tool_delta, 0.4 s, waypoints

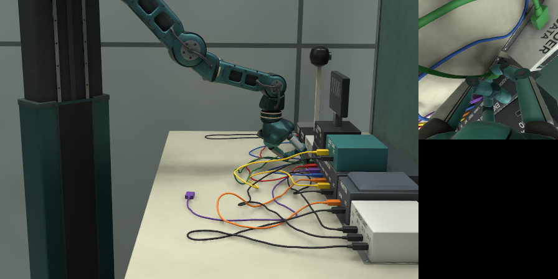R 270 458 1658, 64 77 0, 77 -64 1, 24, tips 0 30 107, 14 8 150, -14 8 151. Base. Camera 480, 0 23 97, 100 -1 0

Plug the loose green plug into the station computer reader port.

R500515509499500500485t500500500i486492493m514492493 B500500500
